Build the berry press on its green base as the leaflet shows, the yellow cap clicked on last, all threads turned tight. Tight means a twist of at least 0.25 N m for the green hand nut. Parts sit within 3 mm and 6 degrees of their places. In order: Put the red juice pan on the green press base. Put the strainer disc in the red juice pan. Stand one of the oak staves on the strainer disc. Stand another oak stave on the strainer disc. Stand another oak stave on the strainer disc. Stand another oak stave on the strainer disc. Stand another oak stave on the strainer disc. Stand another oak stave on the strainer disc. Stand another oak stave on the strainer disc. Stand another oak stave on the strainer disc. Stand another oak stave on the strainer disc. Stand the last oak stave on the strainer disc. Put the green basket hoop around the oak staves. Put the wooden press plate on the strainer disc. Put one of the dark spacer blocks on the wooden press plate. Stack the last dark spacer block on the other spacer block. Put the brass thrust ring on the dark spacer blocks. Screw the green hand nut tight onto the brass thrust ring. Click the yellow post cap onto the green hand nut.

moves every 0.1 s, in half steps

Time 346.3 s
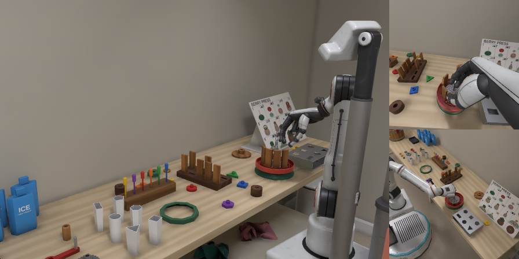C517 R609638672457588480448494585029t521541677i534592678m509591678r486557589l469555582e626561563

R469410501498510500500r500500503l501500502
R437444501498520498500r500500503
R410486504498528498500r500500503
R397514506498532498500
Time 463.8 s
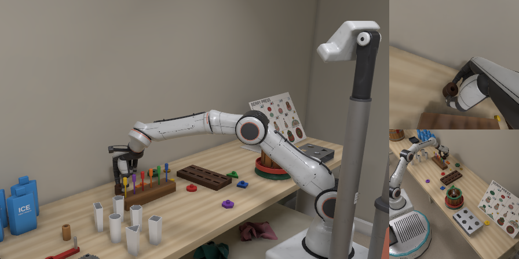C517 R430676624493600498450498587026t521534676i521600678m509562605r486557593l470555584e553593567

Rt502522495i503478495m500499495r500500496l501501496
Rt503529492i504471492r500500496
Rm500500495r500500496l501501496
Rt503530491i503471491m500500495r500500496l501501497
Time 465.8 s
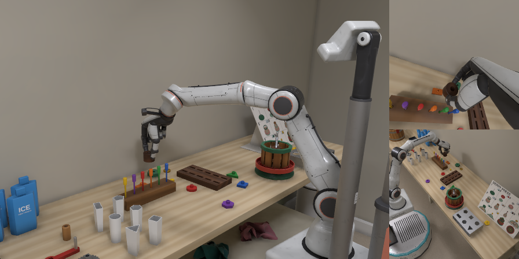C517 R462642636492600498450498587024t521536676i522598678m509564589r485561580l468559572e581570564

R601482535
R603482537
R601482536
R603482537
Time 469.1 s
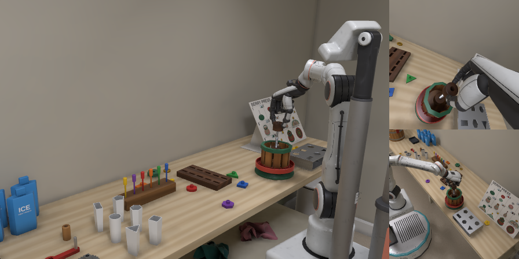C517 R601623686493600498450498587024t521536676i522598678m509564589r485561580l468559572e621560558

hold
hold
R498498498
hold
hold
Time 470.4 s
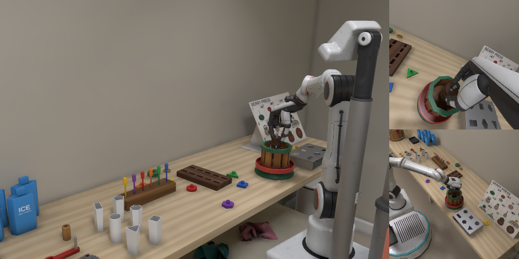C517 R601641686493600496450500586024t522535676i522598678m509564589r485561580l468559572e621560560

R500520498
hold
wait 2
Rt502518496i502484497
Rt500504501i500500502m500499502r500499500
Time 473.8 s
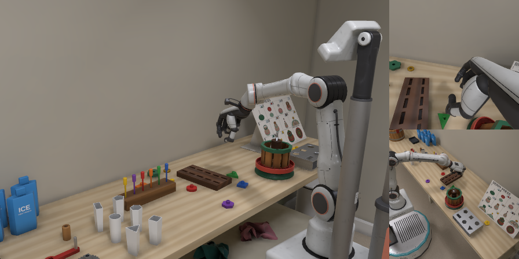C517 R538645684480598496466497594027t522533655i523601658m508562605r486557594l470556585e610562565

R397530496501510508500
R395530495501508508500
R399530496501508508500
R397532494499508508500
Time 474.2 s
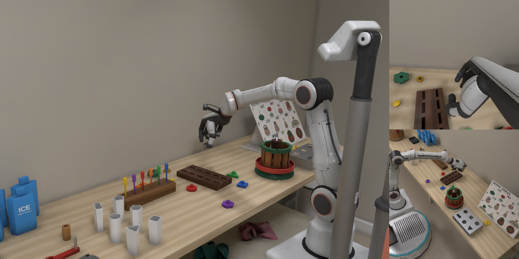C517 R513652683475597497473496596026t523533655i524600656m508562605r486557594l470556585e602565572

R397532494499508508500
R397530496501508508500
R399530496501508508500
R401534494501508508500
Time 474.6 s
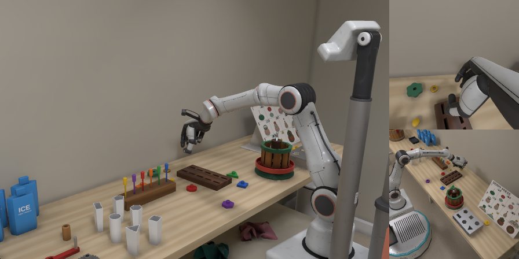C517 R493658683471596498478496597026t523533655i524600656m508562605r486557594l470556585e590571578

R405542495501508508500
R417556497501508508500
R441574500501506506500
R465574500
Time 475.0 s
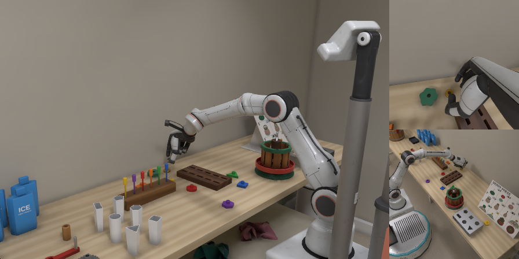C517 R474672682467594499484496599026t523533655i524600656m508562605r486557594l470556585e579579584

R488558500
R498536498
hold
R502502500
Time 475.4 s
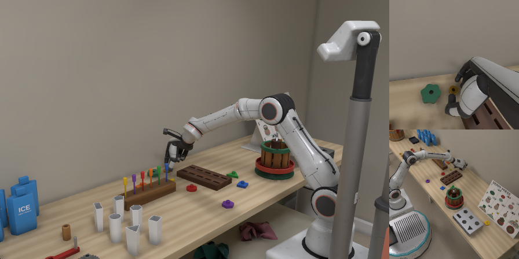C517 R473679682466594499484495599026t523533655i524600656m508562605r486557594l470556585e576582585

hold
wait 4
R504498499
hold
hold
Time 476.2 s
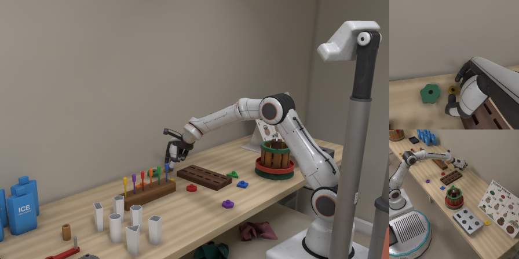C517 R473679682466594499484495599026t523533655i524600656m508562605r486557594l470556585e576582585

R502498500
hold
R502500502
R499512508500502502500
R496526513
R496532509
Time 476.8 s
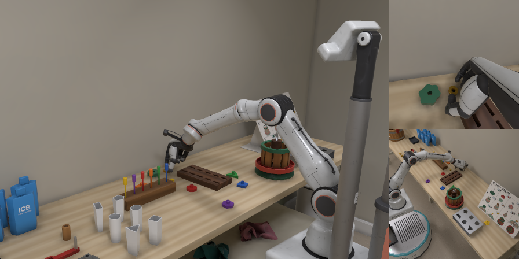C517 R473681683466594499484495599026t523533655i524600656m508562605r486557594l470556585e575584587

R498526502
R500510498
hold
R502498500
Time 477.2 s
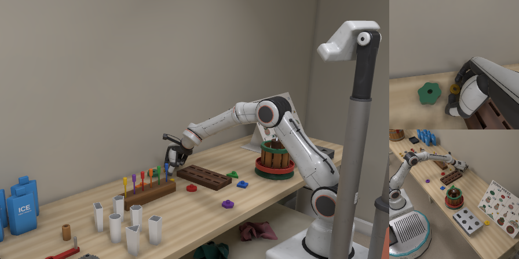C517 R472686684465594499485495599026t523533654i524600656m508562605r486557594l470556585e574585588

hold
R502500500
R502502500
R502506500
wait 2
R502498498t500504501i500498501
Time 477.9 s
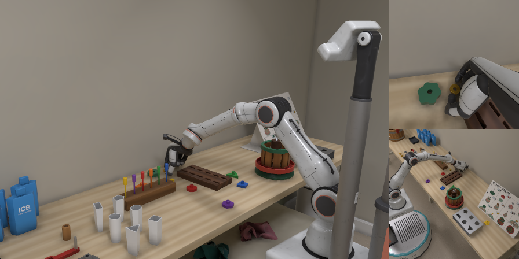C517 R472686684465594499485495599026t524533654i524600656m508562605r486557594l470556585e573585588

R502492498t500507501i500495501
R502492500
Ri501494500
Ri501494500
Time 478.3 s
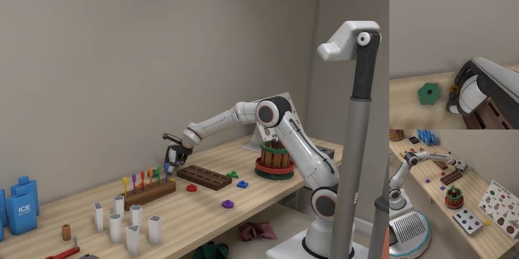C517 R472685684466594499485495599018t524540655i524596657m508562605r486557594l470556585e574585588

Rt501501500i501494500
Rt501502500i501494500
Rt500503499i500494499
Rt500500499i500499499
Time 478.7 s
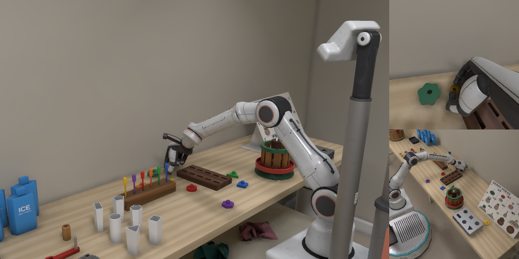C517 R472685684465594499485495599013t524541655i525589657m509562605r486557594l470556585e574585588

Rt500501498i500497498m500500499r500500499l500500499
Rt501503499i501496498m500500496r500501496l500500497
Rm500500495r500500496l501500496
Rt501505499i501494498m500500495r500500496l501501496
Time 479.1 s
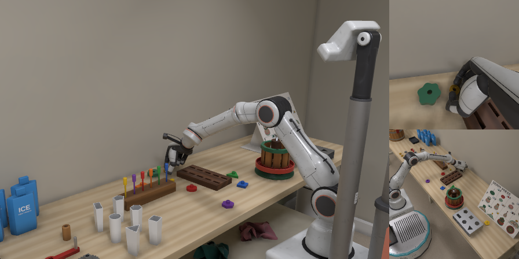C517 R472685684465594499485495599013t525541655i525588657m509562602r486557590l470556582e574585588

Rt500504499i500495499m500500495r500500496l501501496
R502494498i500496499m500500496r500500496
R502476498m500500496r500501496l500501497
R502452498m500501497l500501497
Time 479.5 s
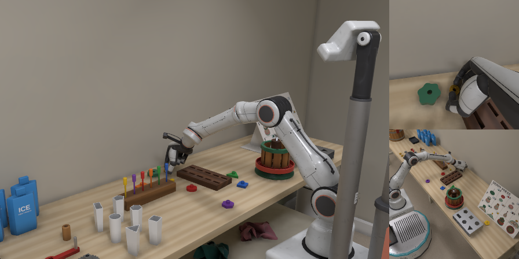C517 R473683684465594499485495599013t524540655i525588657m509562596r486557586l470557578e574584588

R508422499r499502498
R516404499r499502498
R535400500t500505498i501495498m500501498l500501499
R555408500t500506498m500501497r500501497l500501498
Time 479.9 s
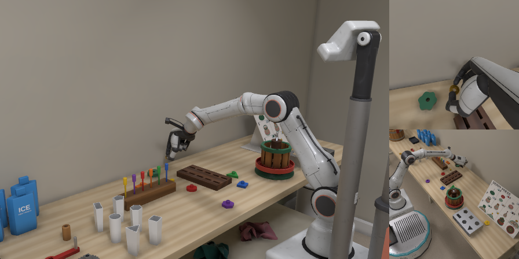C517 R476665684465594500485494599014t524540655i525588657m509563594r486559583l469558575e580578583

R577420502i501494497m500501497r500501497l500501498
R589438500t500507498i501493497m500500497r500501497l500501498
R601456502498498500500r500501498
R606466501t501508497
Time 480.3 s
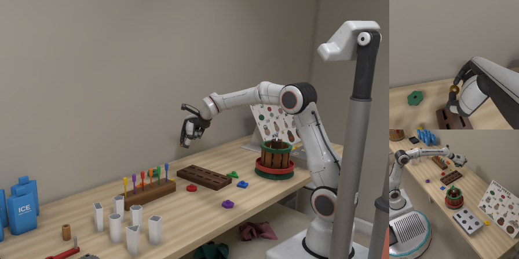C517 R494651685465594500484494599014t524540655i525588657m509564590r486560580l469559573e593569577

R608474501
R608476501
R609476501
R608476501
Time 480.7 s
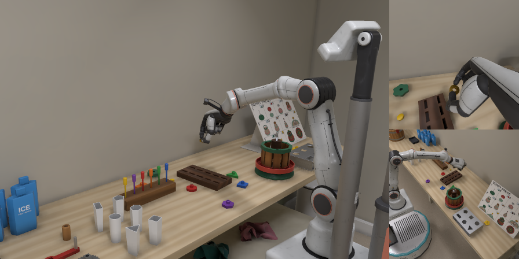C517 R517646685465593499484495599014t524540655i525588657m509563589r486561580l469560573e604563569

R611476502
R609476501
R609474501
R608474501500498498500
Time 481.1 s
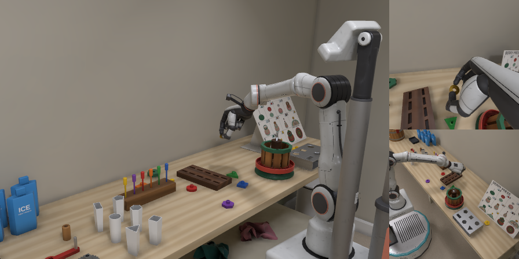C517 R537641685465593499484495599014t524541655i525588657m509563589r486561580l469560573e613561561

R609476501
R609476501
R609476501
R609474501
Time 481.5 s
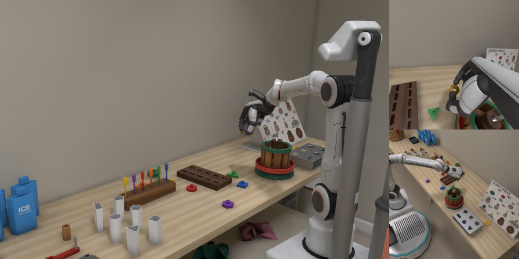C517 R563635686465593499483494598014t524541655i525588657m509563589r486561580l469560573e618559555

R609474501
R606476501
R608476501
R608476501
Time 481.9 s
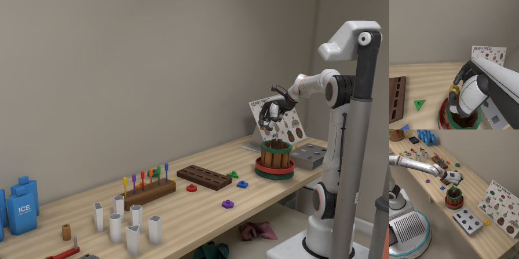C517 R583631686464593499483494598014t524541655i525588657m509563589r486561580l469560573e620559552

R605480503
R593490501
R561510501
R528528501
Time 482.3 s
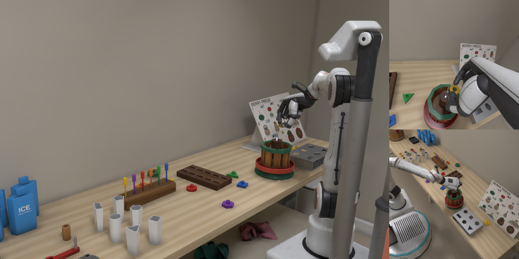C517 R605628687464593499483494598014t524541655i525588657m509563589r486561580l469560573e621559554

R508526501
hold
hold
R500498498t500506498i501495498m500501499r499501499l501500499
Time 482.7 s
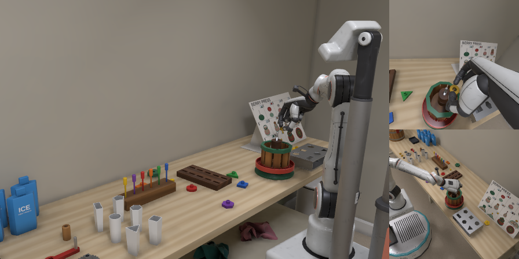C517 R606631687465594499483495598014t524541655i525588657m509563589r486561580l469560573e621559555

Rt500504498i501496498m500500501r499500500l501500500
Rm500500502r500500502l501499502
Rm500499503r500499503
Rm500499503l501499502
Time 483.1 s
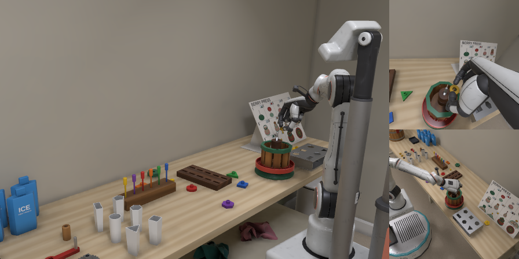C517 R606631687465594499483495598014t524540655i525588657m509563591r486560582l469559574e621559555

hold
hold
R498500498
hold
hold
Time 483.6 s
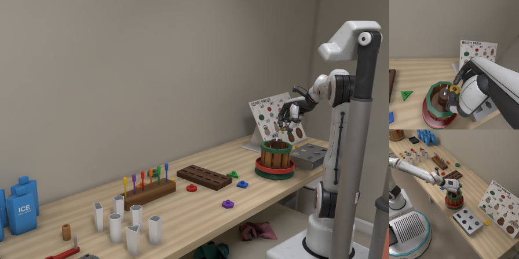C517 R606632687465594499483495598014t524540655i525588657m509563593r486560582l469558575e621559555

hold
R482500499498498500500
R464502498498496502500
R464502498
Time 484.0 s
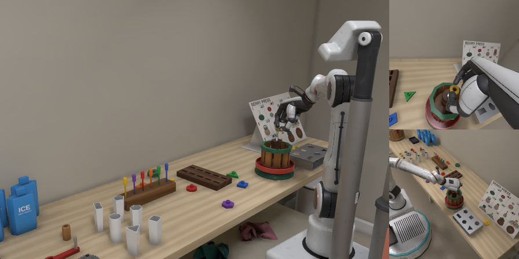C517 R601632687465593497482496598014t524540655i525588657m509563593r486560582l469558575e621559555

R478502498
R490500498500500500500r500500501l501500501
R496502497
R500508498
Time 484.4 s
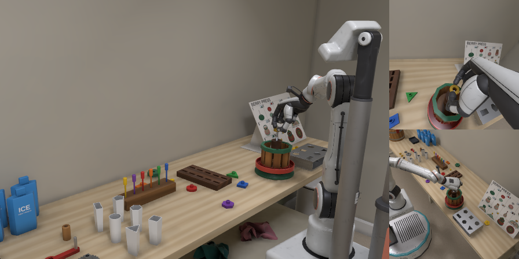C517 R599633686465594497482496598014t524540655i525588657m509563593r486560583l469558576e621559555

R500518498
R500532500
R500540500
R500542500
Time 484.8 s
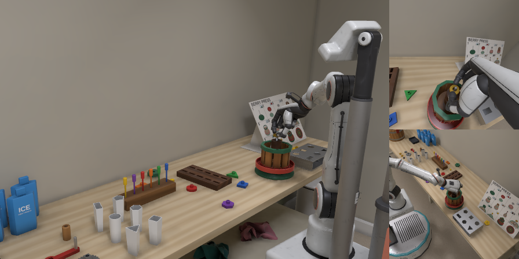C517 R599639686465594497481496598014t524540655i525588657m509563593r486560583l469558576e621559556

R500536498
R500520498i500497499
R500506498
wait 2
Rt500502499i500498499
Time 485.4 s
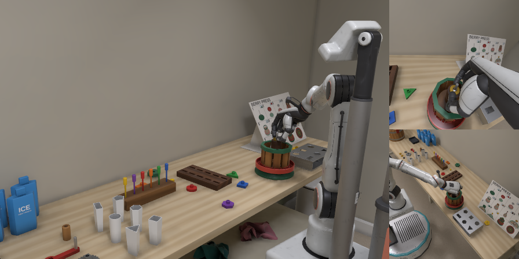C517 R599644686465593497482496598014t524540655i525588657m509563593r486560584l469558576e621560557

R500498500t499500500i500499500
Rt500499500i500501500
R500496498t500498500i500502500
R500496498t500497500i500503500
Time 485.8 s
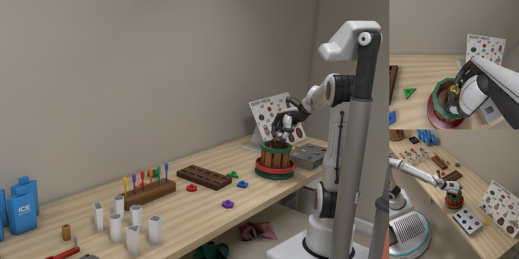C517 R599643686465593497482496598016t524539655i525589657m509563593r486560584l469558576e621560557

R500496498t500495500i499507500m500499503r500499502l500499502
R500496500t499493501i498510500m500499507r500498506l500498505
Rt500496500m500500508r500498507l500498505
R498496498t500499500m500500508r500499506l501499505
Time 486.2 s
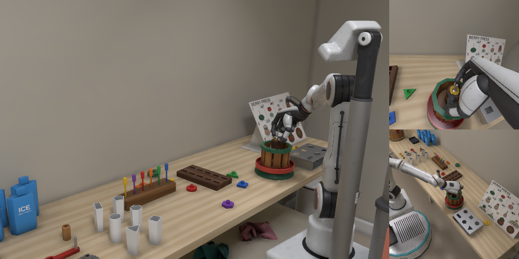C517 R599643686465594497482496598026t523532655i523598657m509562600r486558589l469556580e621560557

R498496498i500501499l501499503
R500496498t500501500m500500503r500500503l501500502
R500496498l501500502
R500496498m500500501
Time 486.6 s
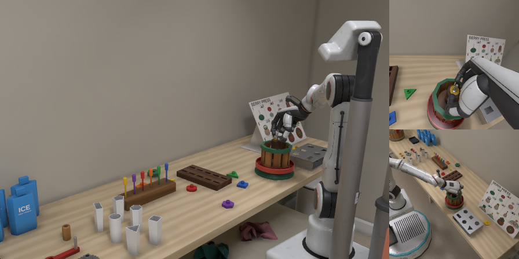C517 R599642686465594497482496598026t524533655i524599656m509562605r486557593l470556584e621560557

R500496500l500500501
R500496500
R500494498
R500482498
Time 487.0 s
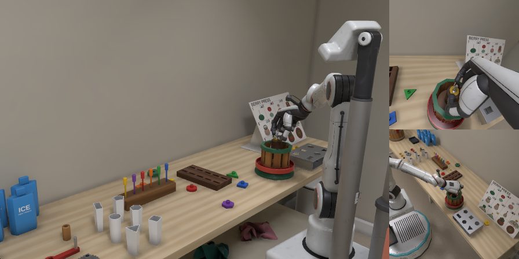C517 R599642686465594497482496598026t524533655i524599656m509562605r486557594l469555585e621560557

R500468498
R500462498
R498468498
R498480500
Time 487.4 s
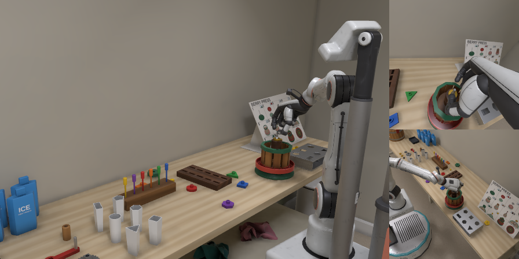C517 R599635686465594497482496598026t524533655i524599656m509562605r486557594l469555585e621559555

hold
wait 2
Ri500500501
Rt500497505i499505508
Rt500485517i497520519
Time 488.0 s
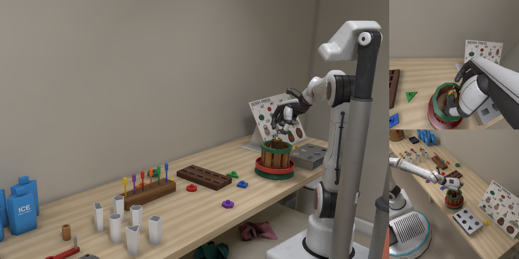C517 R599634686465594497482496598027t523533656i523601659m509562605r486557594l469555585e621559555

Rt502466521i498537519
Rt500462514i500536510
Rt499468503i501525500
Rt497484499
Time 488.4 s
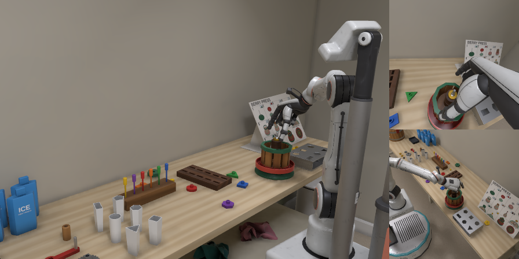C517 R599634686465594497482496598094t523488676i521646676m509562605r486557594l469555585e621559555

Rt498493498
hold
hold
hold
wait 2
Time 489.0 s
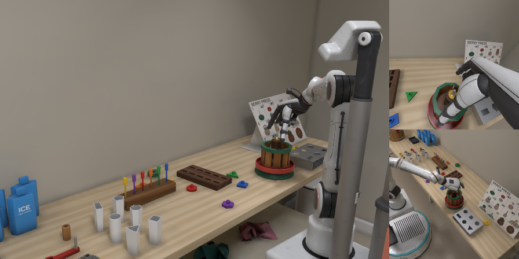C517 R599634686465594497482496598099t522484675i521648676m509562605r486557594l469555585e621559555

hold
hold
R478504496500500498500t500506502i500491502
R455508492t500511502i500485502
R427512489501500496500t500514502i500482502
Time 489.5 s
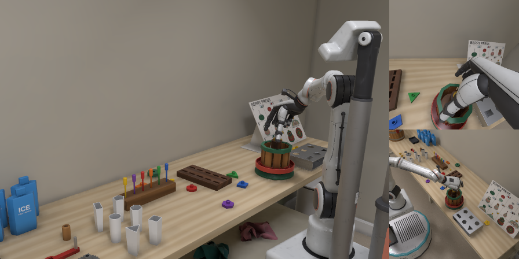C517 R592636685466594497482497598086t522492676i521635678m509562605r486557594l469555585e620559554

R409516488501500494500i500486500
R397520486501500492500t500506500i500488500
R393518483501500494500i500495500
R391518482501500494500t500502498i500494500
